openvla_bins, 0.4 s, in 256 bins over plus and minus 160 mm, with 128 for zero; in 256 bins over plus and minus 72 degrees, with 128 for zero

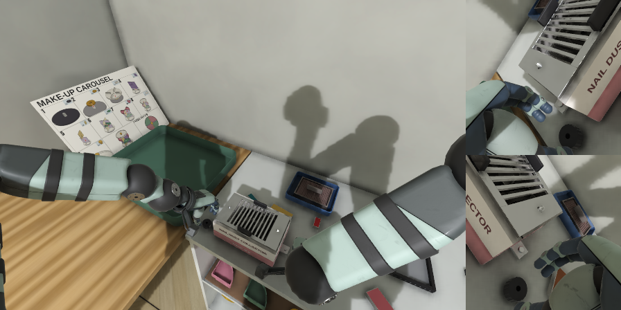R 151 265 525, 0 77 64, 34 -60 72, 41, tips 12 12 105, 20 66 106, 5 66 105, -8 34 55. L -76 178 629, -1 76 64, -65 49 -58, 41, tips 12 -12 105, 20 -67 105, 5 -66 105, -9 -34 56. Base. Camera 591, 0 -76 -65

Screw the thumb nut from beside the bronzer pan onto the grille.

126 146 143 128 127 129 108 128 130 128 128 126 128 128 128 128 128 128 128 127 147 141 128 128 128 112 128 126 128 128 128 128 128 128 128 129 128 128 128 128 128
